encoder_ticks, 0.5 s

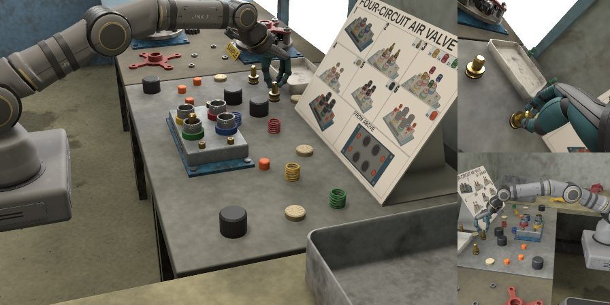R joints -14 61 0 38 -3 44 5, 701 163 49, 0 0 -100, 98 18 0, 12, tips 12 23 105, 20 49 105, 5 47 106. Torso joints 509. Base. Camera 260 -1034 562, 22 84 -49, 96 -27 -2
1891,2737,2045,2484,2016,2554,2102,12,12,23,105,20,49,105,5,47,106,509,0,0,2048

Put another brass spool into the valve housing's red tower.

1892,2720,2046,2484,2017,2571,2100,0,14,34,102,19,44,103,5,44,103,509,0,0,2048
